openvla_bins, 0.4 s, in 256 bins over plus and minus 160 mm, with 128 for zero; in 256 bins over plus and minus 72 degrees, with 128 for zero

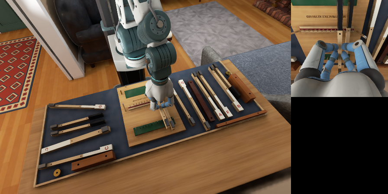R 59 28 613, 6 56 83, 87 37 -32, 16, tips 0 -16 156, 19 0 157, 0 19 157, -16 0 157. Base. Camera 621, -6 -56 -83

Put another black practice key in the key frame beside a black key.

129 132 134 128 128 128 2 128 128 128 128 128 128 128 128 128 128 128 128 128 128 128
